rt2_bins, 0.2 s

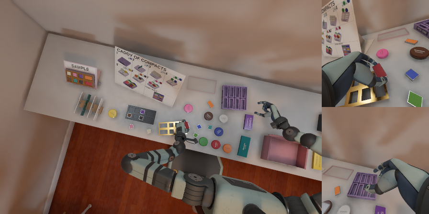R 507 -93 236, 10 66 -75, 99 -16 -1, 28, tips 13 11 104, 13 68 105, 5 36 63, -8 34 55. L 342 244 57, 25 -41 -88, -86 -51 0, 28, tips 14 -12 104, 13 -66 105, 5 -38 52, -9 -36 47. Base. Camera 278 388 1239, 12 3 -99, 22 -98 -1

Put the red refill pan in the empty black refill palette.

0 128 128 128 128 128 128 165 128 128 128 128 128 128 128 128 128 128 128 128 126 155 129 128 128 157 214 128 127 128 128 128 128 128 128 128 128 128 128 128 128 128
